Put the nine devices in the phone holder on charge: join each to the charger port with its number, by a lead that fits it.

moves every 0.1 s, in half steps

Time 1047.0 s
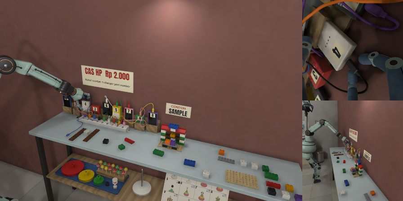C524 R377667640532567568526425561068t500416645i519511643m482510642e294581557

R502480498477492512500t500496499i502501503
R504480503475492514500t500495498i502501502m497502502
R506484501475494512500t500495498i503502502m497502502
R504490499484498507500t500495498i503502502m497502502
Rt500496498i503503502m498502502
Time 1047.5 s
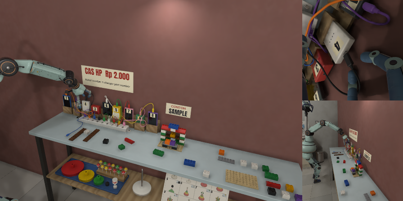C524 R377664639522580556529440575079t500408643i522512646m478512645e296584558

Ri502503502
Ri502504502m499501501
R502500500504500501500i503505503
R504502499513500506500
R505502497520500512500i504506502
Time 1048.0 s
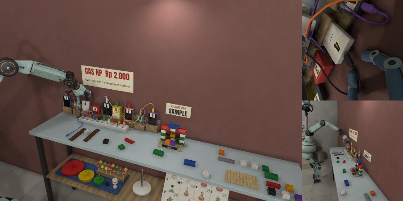C524 R378664639519577561531437571081t500407642i524512648m477513646e296584557

R507502495524502513500i503507500
R507500495524502513500i502508499
R507500495524502513500i500507498
R507502497521502510500i498505498
Ri497502498
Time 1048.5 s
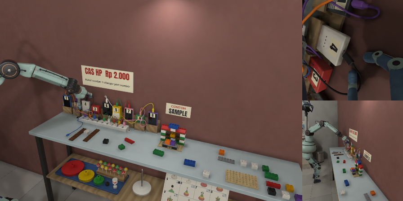C524 R379664638513566574539428557083t500407642i524517645m477513646e301586554

R502500500504500501500i496499500
R500500500502500500500i497494501
Ri497490501
Ri500494501
Ri502500501
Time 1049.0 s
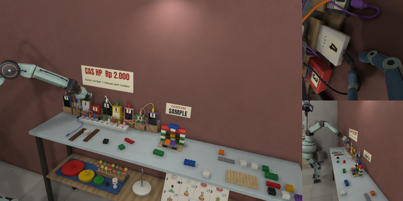C524 R379664638513565575539427556079t500407642i521509646m477513646e301587554

hold
Ri502503500
Ri501502500
Ri493497500m506496500
Ri489494496m510494498
Ri487492494m513492494
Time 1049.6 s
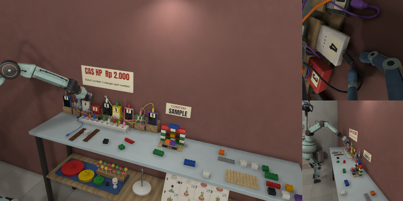C524 R379664638513565575539427556074t500407642i518510646m481510646e301587554

Ri487492493m513493493
Ri487493492m513493492
Ri488493492m512493492
Ri488494491m512494491
Ri487495492m512496492
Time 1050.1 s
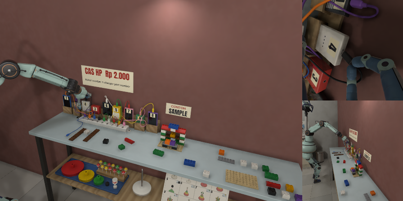C524 R379663638513565575539427556058t500407642i509502640m492502640e301586554

Rt500501501i487497492
Rt500502501
hold
Rt500502501
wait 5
R497502504495500493500
